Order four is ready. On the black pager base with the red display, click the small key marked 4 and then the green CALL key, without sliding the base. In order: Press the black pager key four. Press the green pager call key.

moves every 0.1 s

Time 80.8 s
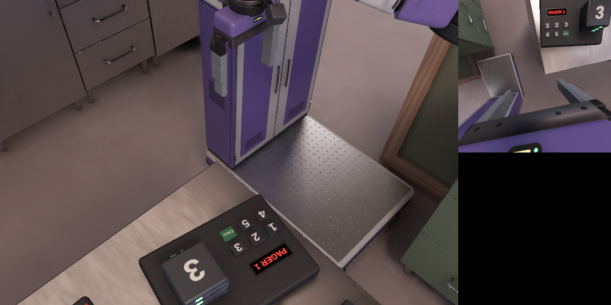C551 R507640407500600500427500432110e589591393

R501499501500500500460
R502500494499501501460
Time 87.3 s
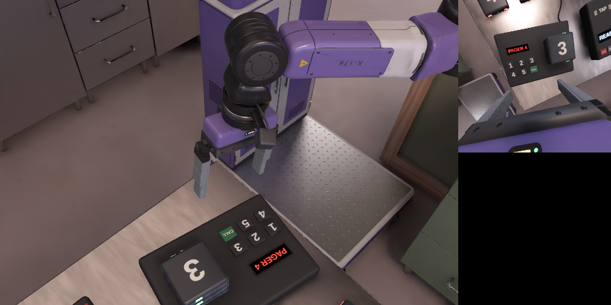C551 R500659361488599492416486447110e589602390

hold
hold
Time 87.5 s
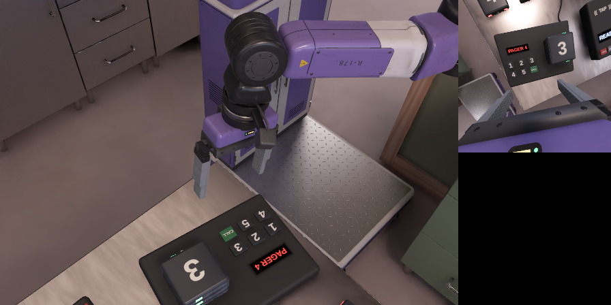C551 R500659361488599492416486447110e589602390

done
